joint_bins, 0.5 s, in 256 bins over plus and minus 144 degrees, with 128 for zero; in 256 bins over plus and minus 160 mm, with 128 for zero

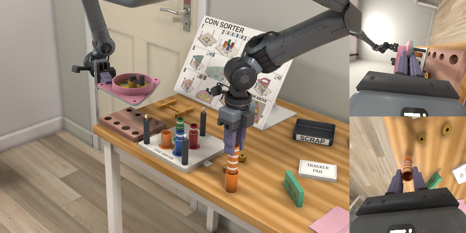R joints 58 58 -124 130 -43 -50 -124, 148 -248 122, 0 0 -100, 100 -1 0, 28. L joints 45 48 -126 59 -43 90 63, 169 309 127, -40 -92 -2, 0 2 -100, 9. Torso joints 692. Base. Camera -777 -927 770, 64 63 -44, 70 -71 2

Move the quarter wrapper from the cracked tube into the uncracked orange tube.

124 126 128 121 136 129 121 75 128 128 128 128 128 128 128 0 127 128 128 128
